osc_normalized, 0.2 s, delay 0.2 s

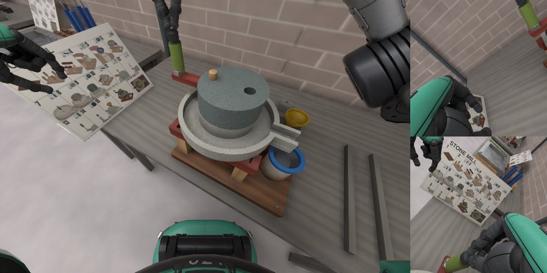R 524 66 379, 0 -1 -100, 54 84 0, 0, tips 15 41 125, 24 51 126, 6 51 125, -10 40 66, -21 39 60. L 448 330 295, 23 -11 -97, -88 41 -26, 13, tips 15 -27 124, 15 -68 125, 7 -43 74, -10 -40 66, -22 -39 59. Base. Head 0 42. Camera 181 0 470, 57 0 -82, 0 -100 0

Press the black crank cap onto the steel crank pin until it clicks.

[-0.006, -0.008, -0.038, 0.000, 0.000, 0.000, 1.00, -0.007, -0.049, 0.019, 0.009, 0.018, 0.010, -0.001, 0.021, 0.012, 0.000, -0.001, -0.008, 0.003, 0.003, -0.009, 0.000, 0.000, 0.000, 0.000, 0.000, 0.000, 0.72, 0.000, 0.000, 0.000, 0.000, 0.000, 0.000, 0.000, 0.000, 0.000, 0.000, 0.000, 0.000, 0.000, 0.000, 0.000, 0.000, 0.000, 0.000, 0.000, 0.000]
